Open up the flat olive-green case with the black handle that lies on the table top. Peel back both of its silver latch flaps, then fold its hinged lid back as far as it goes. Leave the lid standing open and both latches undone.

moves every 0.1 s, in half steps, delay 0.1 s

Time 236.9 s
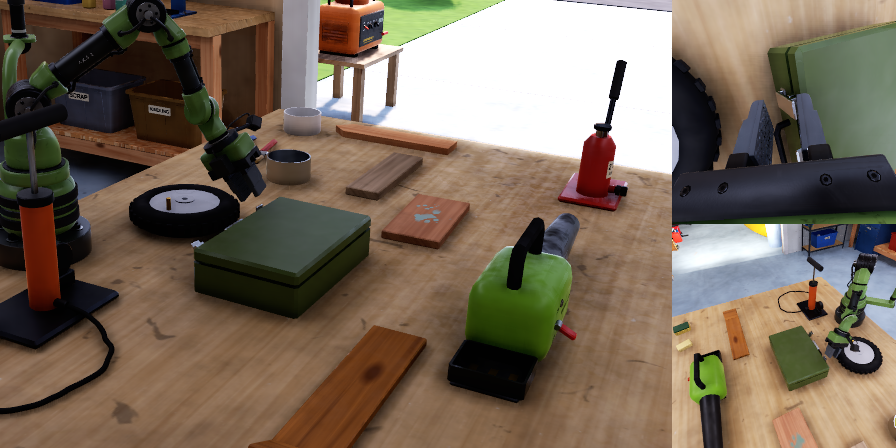C523 R468651639551586501579453460025

hold
hold
hold
R504512499
R507524496
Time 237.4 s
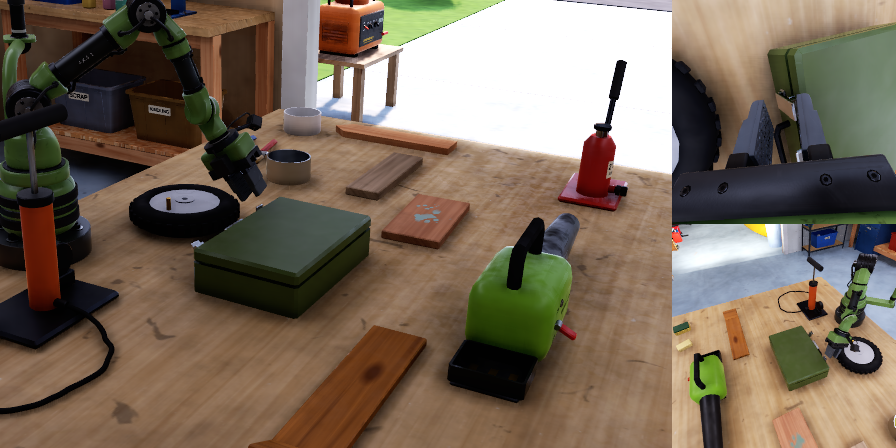C523 R468651639552586502579453460025

R505528495
R502524499500498500500
R498520501
R495516503
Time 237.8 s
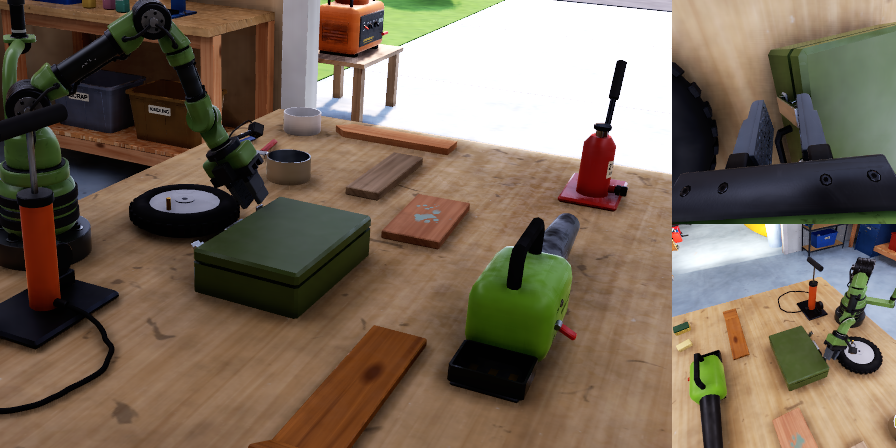C523 R469655638552586502579453460025

R486516507
R479520511
R476524512
R479526511
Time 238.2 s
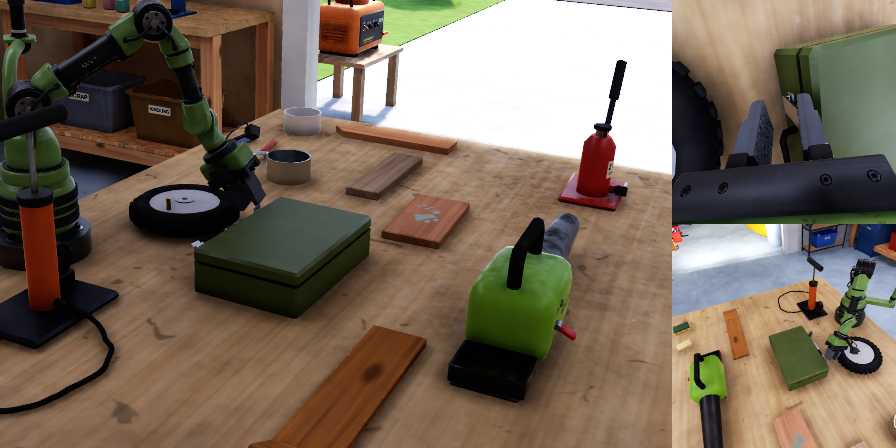C523 R466656640552585501579452461025

R486522507
R491512504
R498494501
R501478496499500502500
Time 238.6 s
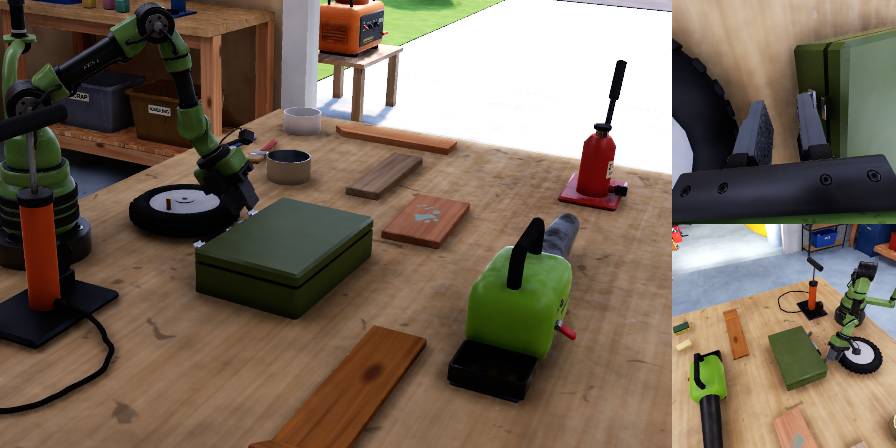C523 R464659641552586501579453461025

R506456479496502501500
R505446464494506500500
R504458470494504500500
R500478484
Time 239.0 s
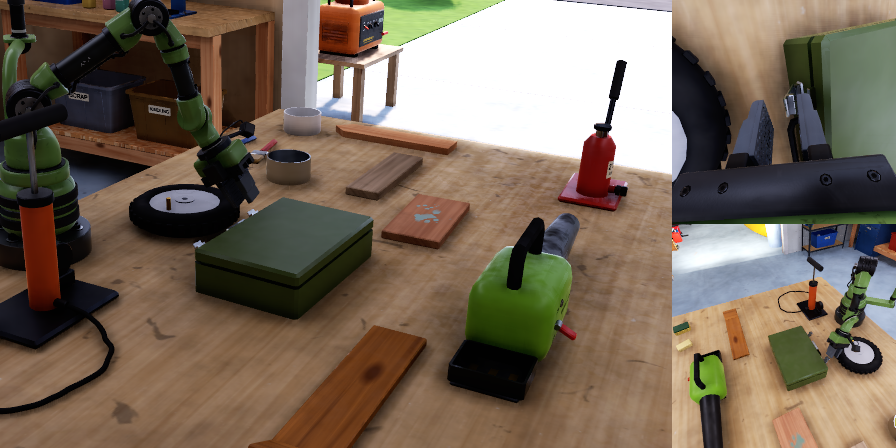C523 R465652637551586499578452460025

hold
R501498498
hold
hold
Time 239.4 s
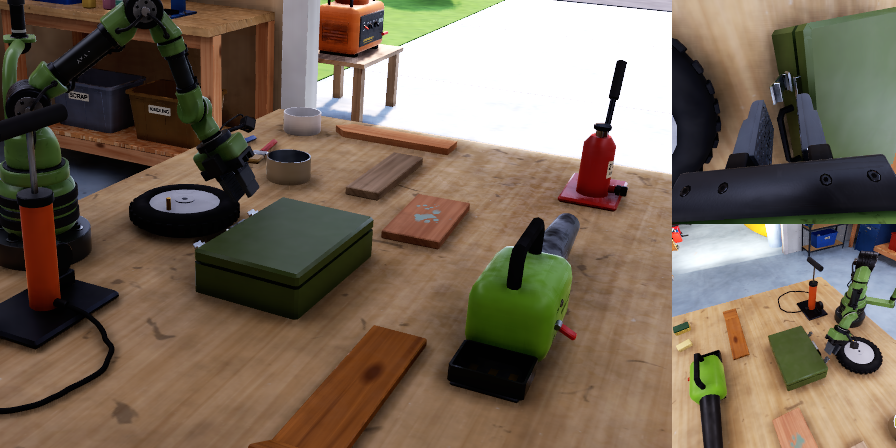C523 R465650636551586498579452461025

hold
R501490480496504501540
R505484458489506501540
R507484436485508500540
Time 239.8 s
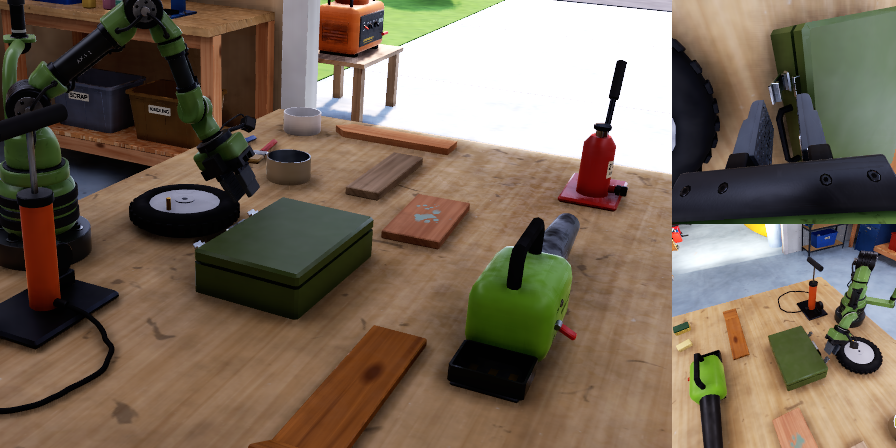C523 R465650635551586497578452461032

R508494423483510502540
R509504420483512502500
R509512420483512502500
R507516425483510502500
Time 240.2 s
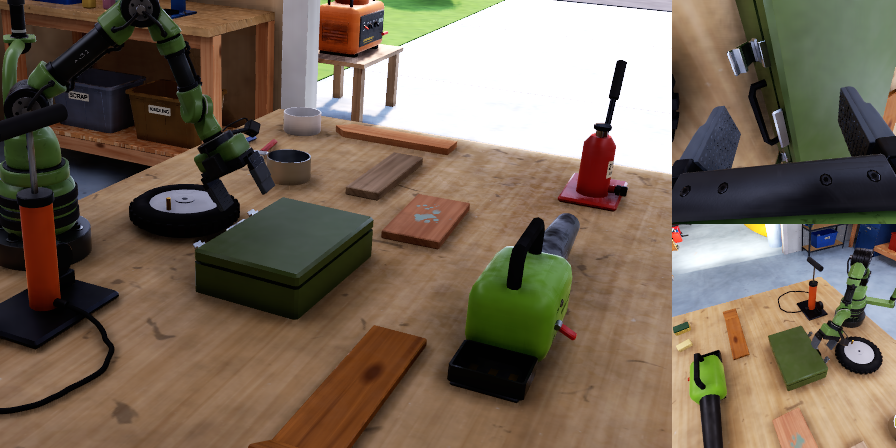C523 R467648621550585485576449461093

R507520434485508500500
R515526450490506499500
R521534468
R524532481
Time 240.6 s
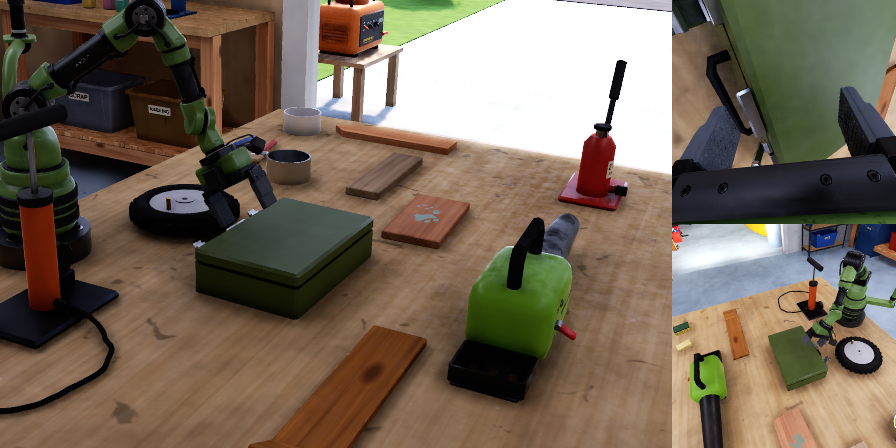C523 R468651611549584476575446461093

R520522489
R512500493
R507476496499500498500
R507452498497500495500
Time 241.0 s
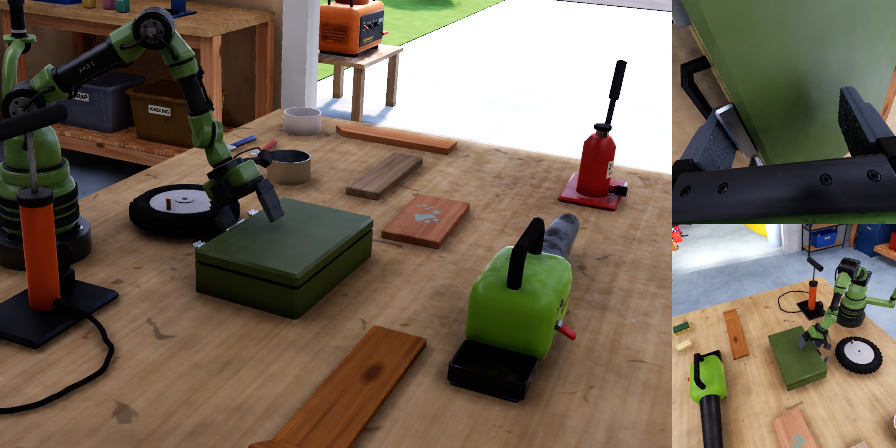C523 R471655608549584475574446461093

R509434496495500495500
R517418492496500493500
R526406488494500490500
R533398484493500486500
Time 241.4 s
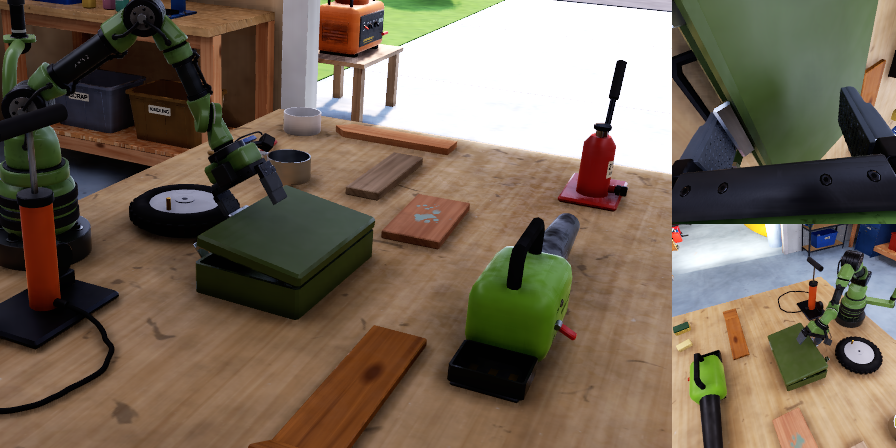C523 R473643607551582473573442463093

R538394481493500486500
R545396477492500483500
R552400475492500483500
R558408470490500483500
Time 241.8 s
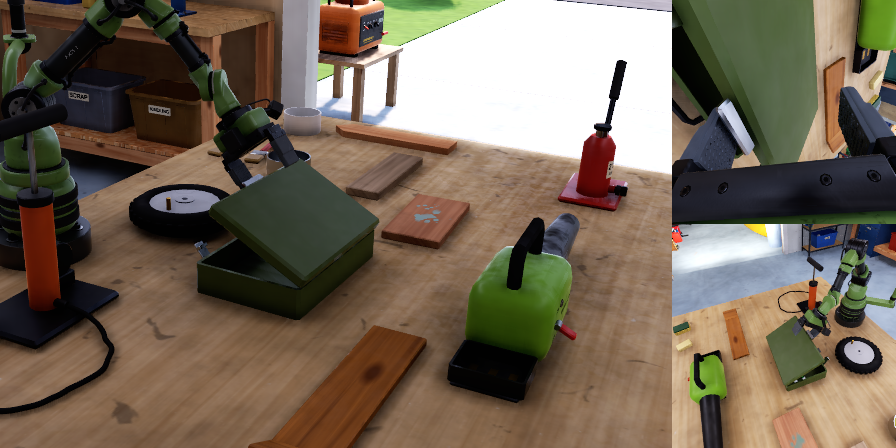C523 R479628604557577471568436465093

R563414467491500481500
R567424464489500480500
R572432463489500479500
R577444460487500478500
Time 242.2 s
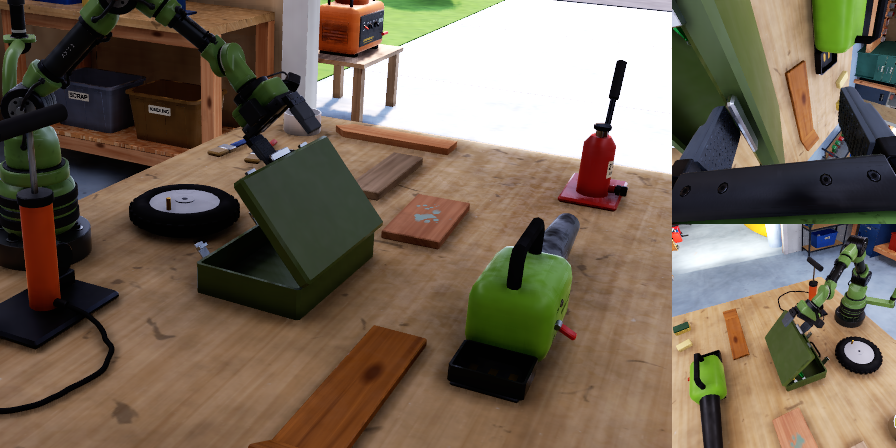C523 R490613599565568467561427468093

R581452459488500476500
R581464459488500476500
R579476461488500476500
R572486463488500476500
